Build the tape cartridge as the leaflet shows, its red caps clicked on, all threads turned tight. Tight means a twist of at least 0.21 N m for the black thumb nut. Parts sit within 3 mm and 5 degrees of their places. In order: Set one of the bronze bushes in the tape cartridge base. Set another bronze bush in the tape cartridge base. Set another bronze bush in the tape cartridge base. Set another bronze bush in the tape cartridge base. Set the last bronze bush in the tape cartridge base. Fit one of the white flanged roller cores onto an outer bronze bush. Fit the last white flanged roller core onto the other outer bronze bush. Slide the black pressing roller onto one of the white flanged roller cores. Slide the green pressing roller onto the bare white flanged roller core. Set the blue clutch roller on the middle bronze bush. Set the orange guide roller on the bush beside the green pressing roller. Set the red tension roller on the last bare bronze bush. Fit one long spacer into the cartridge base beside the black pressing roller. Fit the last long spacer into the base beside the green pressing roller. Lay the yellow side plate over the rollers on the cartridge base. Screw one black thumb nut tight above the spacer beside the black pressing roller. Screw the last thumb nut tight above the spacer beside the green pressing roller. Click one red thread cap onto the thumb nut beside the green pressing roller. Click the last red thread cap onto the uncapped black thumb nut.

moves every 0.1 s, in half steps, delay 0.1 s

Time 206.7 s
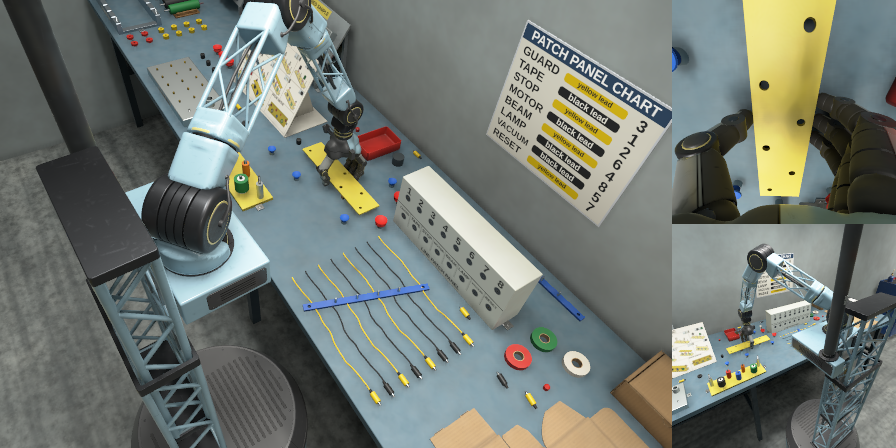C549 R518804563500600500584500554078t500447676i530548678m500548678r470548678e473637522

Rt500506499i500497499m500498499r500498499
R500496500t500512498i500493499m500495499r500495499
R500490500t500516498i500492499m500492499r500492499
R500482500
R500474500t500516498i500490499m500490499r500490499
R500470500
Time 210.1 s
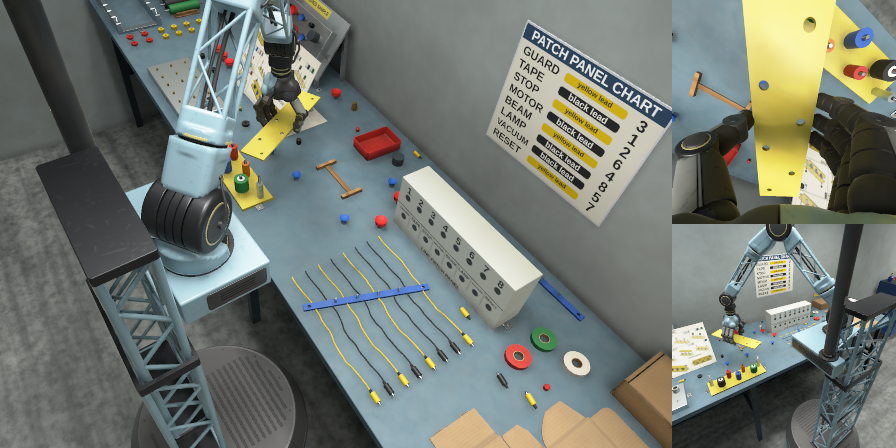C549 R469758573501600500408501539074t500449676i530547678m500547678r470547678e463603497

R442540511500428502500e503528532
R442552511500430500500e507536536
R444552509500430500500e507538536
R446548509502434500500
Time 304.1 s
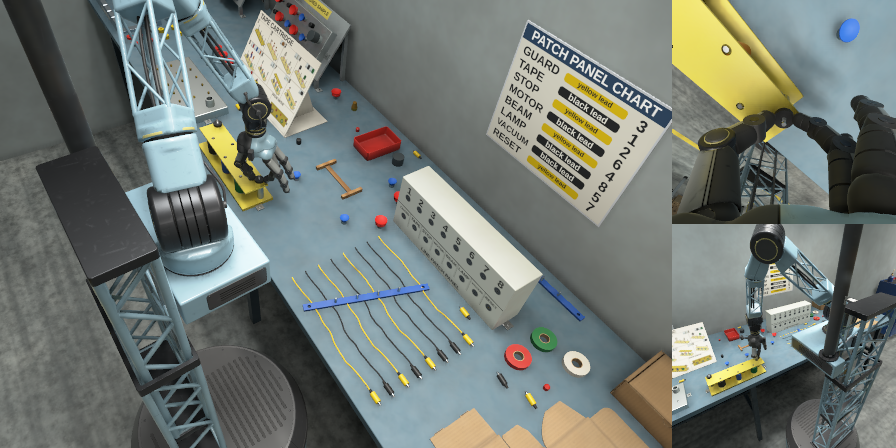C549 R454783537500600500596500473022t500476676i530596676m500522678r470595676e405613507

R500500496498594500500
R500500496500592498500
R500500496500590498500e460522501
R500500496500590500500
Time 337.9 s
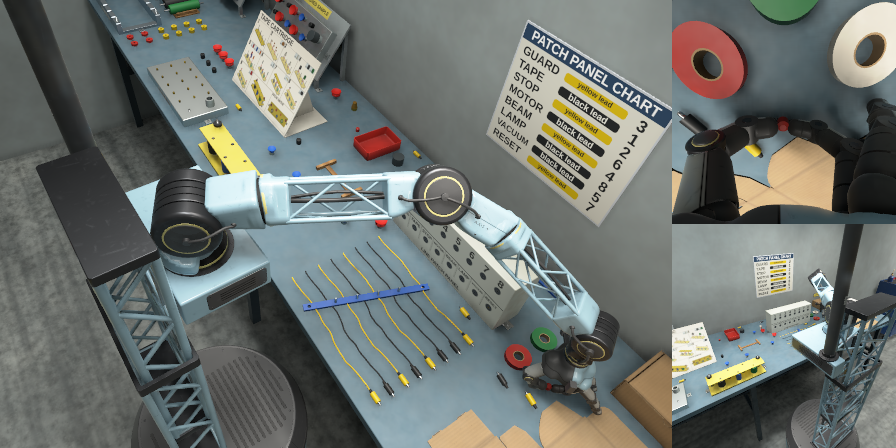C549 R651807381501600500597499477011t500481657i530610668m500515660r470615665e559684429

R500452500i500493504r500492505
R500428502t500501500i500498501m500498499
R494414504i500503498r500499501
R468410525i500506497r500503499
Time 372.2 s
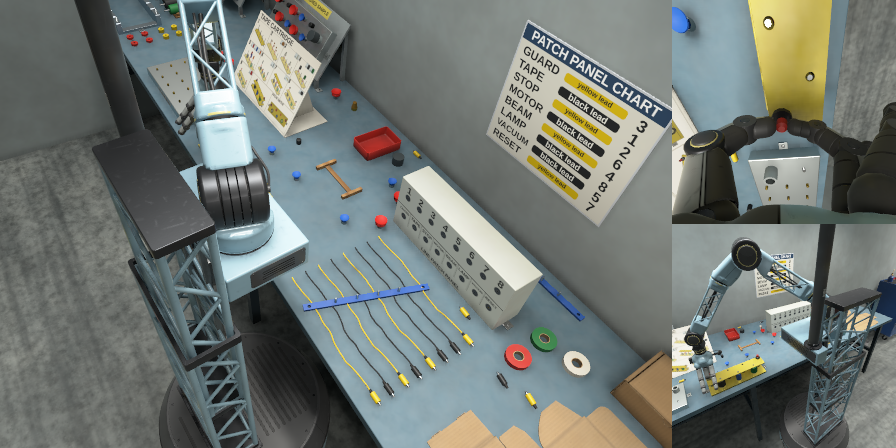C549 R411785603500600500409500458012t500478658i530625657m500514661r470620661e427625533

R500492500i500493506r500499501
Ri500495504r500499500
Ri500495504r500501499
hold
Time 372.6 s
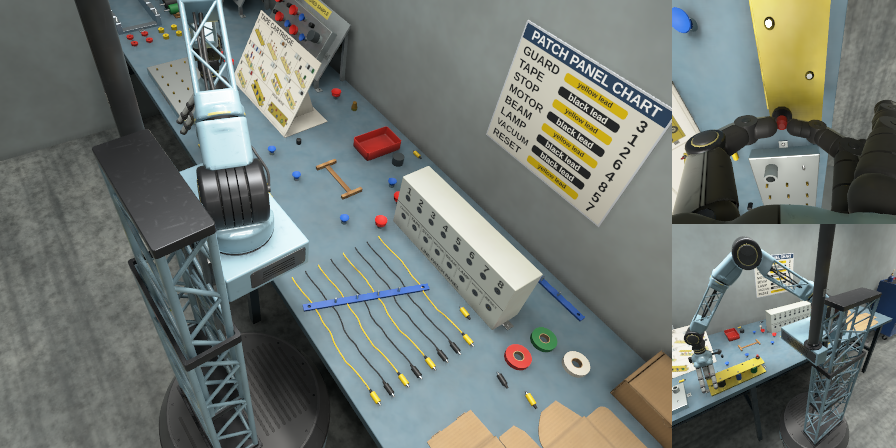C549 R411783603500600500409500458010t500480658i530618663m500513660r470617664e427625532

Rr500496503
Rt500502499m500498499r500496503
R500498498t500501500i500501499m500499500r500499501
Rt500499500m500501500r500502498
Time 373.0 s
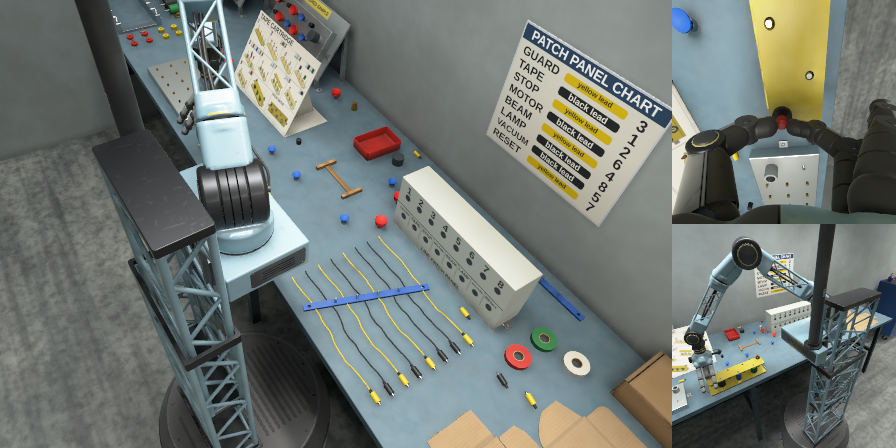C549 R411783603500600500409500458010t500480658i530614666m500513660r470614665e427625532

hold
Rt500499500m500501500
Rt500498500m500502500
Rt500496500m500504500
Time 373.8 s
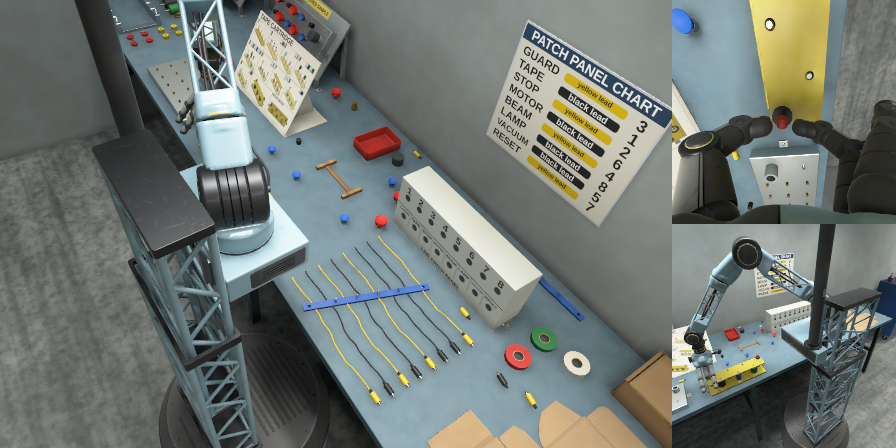C549 R411783603500600500409500458025t500473658i530619662m500521660r470621661e427625532

R500458498
R500438500t500502500i500502498m500501500r500502498
R502420492t500498500i500501499m500503500
R506410476t500494500m500506500
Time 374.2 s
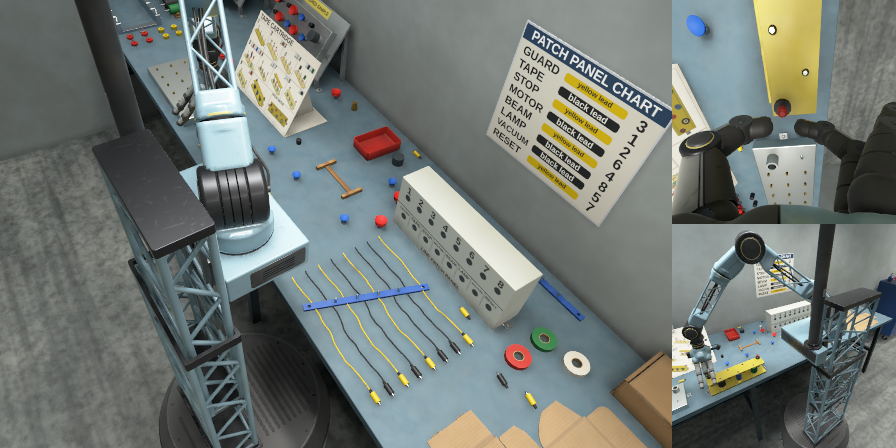C549 R411775603500600500409500458025t500474658i530624658m500523660r470624657e429620528

R511406456t500490501i500504496m500509500r500504496e511430436
R517410438t500489503i500503497m500511503r500505496
R519426426t500488508i500503497m500512508
R523446424t500490508i500504497m500509508
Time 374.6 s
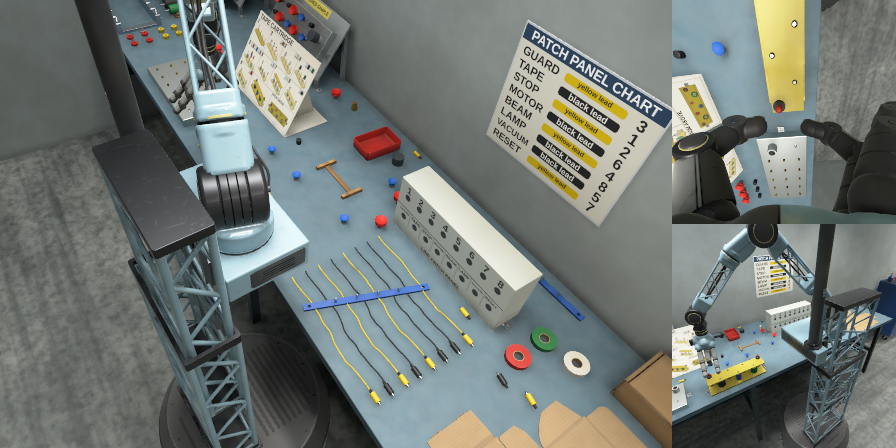C549 R413755593499600501409500458044t500465659i530622659m500533662r470623659e432605516

R519470444r500501499
R508488474t500497503i500502498m500502502
Rt500498503
Rt500499501
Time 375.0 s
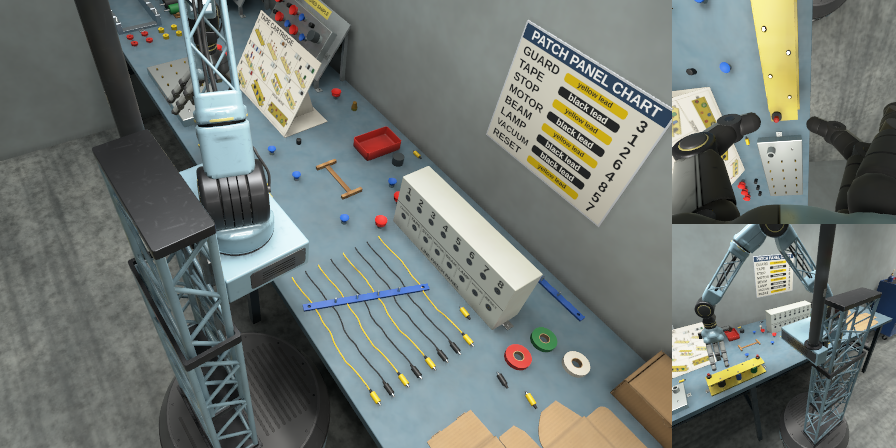C549 R416749584500600500409500458060t500457667i530625657m500540669r470625657e435597506

Rt500501499
R500498498
hold
hold
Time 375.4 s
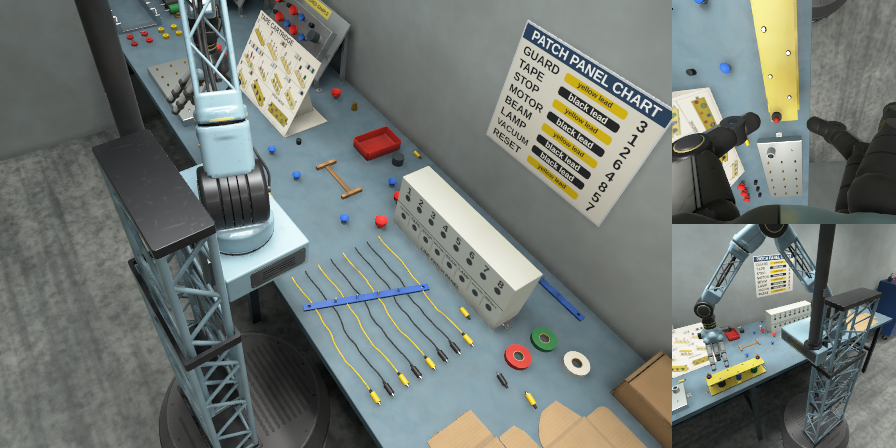C549 R416749584500600500409500458060t500457667i530625657m500541669r470625657e435597506

hold
hold
hold
hold
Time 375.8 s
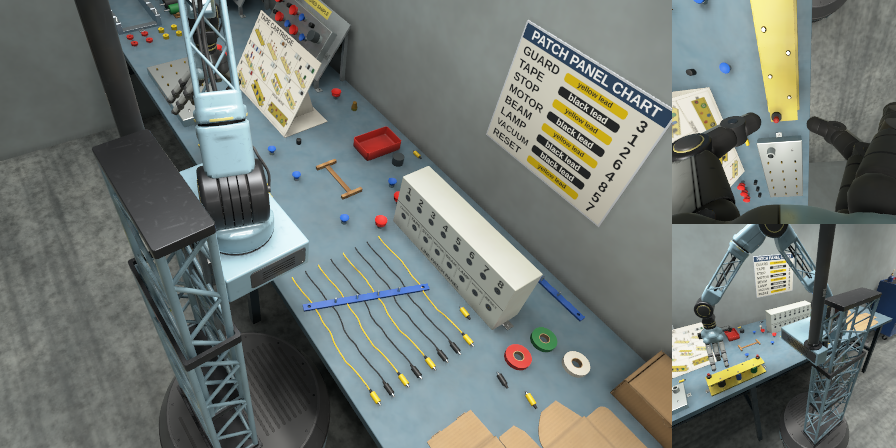C549 R416749584500600500409500458059t500458667i530625657m500541669r470625657e435597506

hold
hold
hold
hold
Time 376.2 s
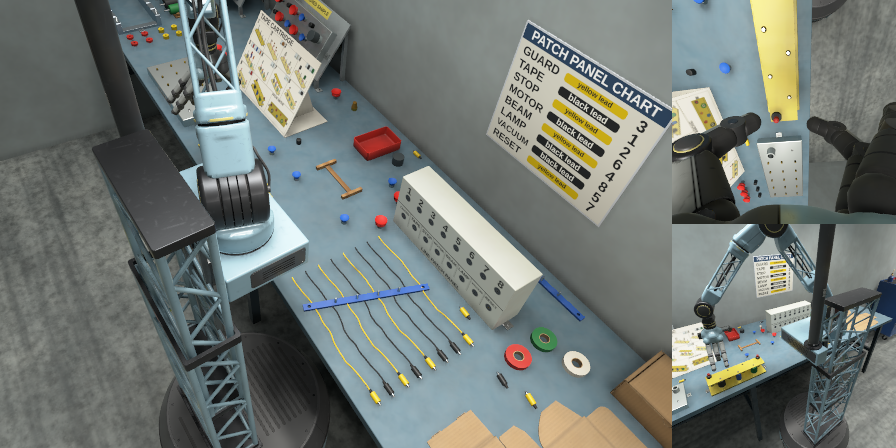C549 R416749584500600500409500458059t500458667i530625657m500541669r470625657e435597506

done
